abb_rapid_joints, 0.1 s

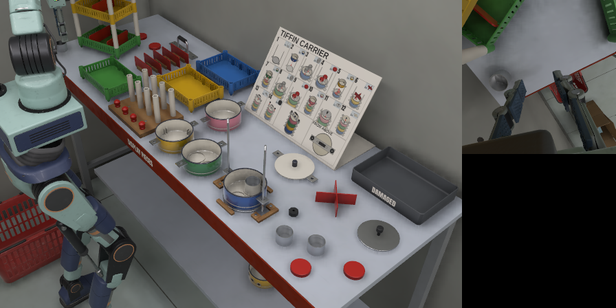R joints -66 44 -8 81 7 55 71, 307 511 117, 0 1 -100, -25 -97 0, 51. Torso joints 406. Base. Camera -351 -1339 1011, 49 61 -63, 78 -63 0
MoveAbsJ [-66.3,43.9,-7.6,81.0,6.8,55.4,71.3], vmax, fine, tool0;
g_MoveTo 50.7;
Set_torso [406.3];
Set_base [0.0,0.0,0.0];

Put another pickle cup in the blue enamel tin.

MoveAbsJ [-68.2,51.1,-7.3,68.9,7.0,59.7,74.9], vmax, fine, tool0;
Set_base [-0.1,-0.2,0.0];
